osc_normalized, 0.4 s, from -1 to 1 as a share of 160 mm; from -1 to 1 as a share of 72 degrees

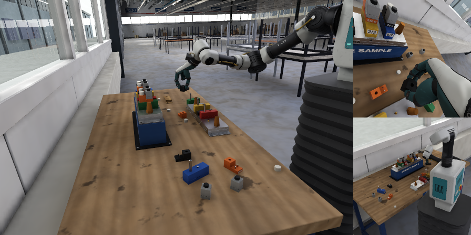R 438 -610 1040, 0 0 -100, 49 -87 0, 22, tips 15 28 124, 24 66 125, 7 66 125, -10 42 56, -22 42 51. Base. Camera 996 412 1327, -41 -83 -37, -89 46 -4

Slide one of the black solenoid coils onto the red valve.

[0.003, -0.001, -0.002, 0.000, 0.000, 0.000, 0.84, 0.006, 0.002, -0.003, 0.000, 0.000, 0.000, 0.000, 0.000, 0.000, 0.000, 0.000, 0.000, 0.000, 0.000, 0.000, 0.085, 0.732, -0.035]
